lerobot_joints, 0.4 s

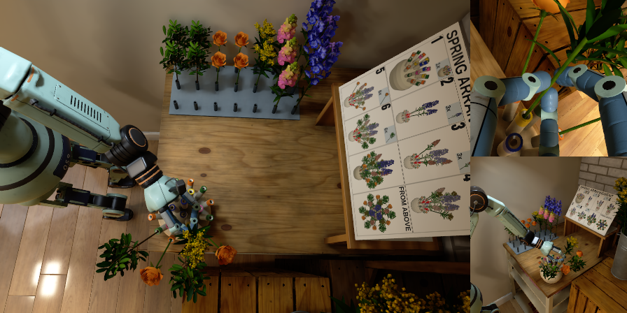R joints 13 14 122 58 -39 62, 514 -261 206, 58 -69 -43, -78 -63 -5, 8, tips 0 -6 143, 11 8 146, -14 9 147. Torso joints 204. Base. Camera 589 -324 955, 4 32 -95, 100 1 4
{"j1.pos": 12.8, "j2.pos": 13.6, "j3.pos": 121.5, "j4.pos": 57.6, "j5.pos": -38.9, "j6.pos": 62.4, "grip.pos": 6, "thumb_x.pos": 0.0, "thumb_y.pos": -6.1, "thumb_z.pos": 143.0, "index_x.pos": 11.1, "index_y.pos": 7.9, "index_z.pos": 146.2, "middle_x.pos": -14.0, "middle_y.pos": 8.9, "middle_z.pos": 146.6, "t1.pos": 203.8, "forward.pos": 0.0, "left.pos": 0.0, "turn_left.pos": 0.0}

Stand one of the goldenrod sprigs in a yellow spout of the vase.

{"j1.pos": 12.3, "j2.pos": 14.5, "j3.pos": 122.2, "j4.pos": 56.5, "j5.pos": -40.1, "j6.pos": 64.3, "grip.pos": 0, "thumb_x.pos": 0.0, "thumb_y.pos": 2.3, "thumb_z.pos": 138.3, "index_x.pos": 7.9, "index_y.pos": 0.0, "index_z.pos": 143.1, "middle_x.pos": -13.1, "middle_y.pos": 2.1, "middle_z.pos": 145.0, "t1.pos": 203.8, "forward.pos": 0.0, "left.pos": -0.1, "turn_left.pos": 0.0}
